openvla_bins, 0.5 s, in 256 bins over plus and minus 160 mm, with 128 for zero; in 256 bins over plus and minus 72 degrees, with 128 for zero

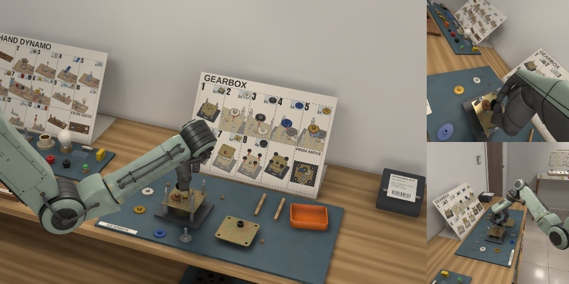R -82 113 1643, -5 83 56, -13 -56 82, 0, tips 22 44 129, 25 67 131, 8 54 76, -13 52 68. Camera 1944, 4 -85 -53

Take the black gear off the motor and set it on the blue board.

121 94 171 127 128 128 0 128 128 128 128 128 128 128 128 128 128 128 128
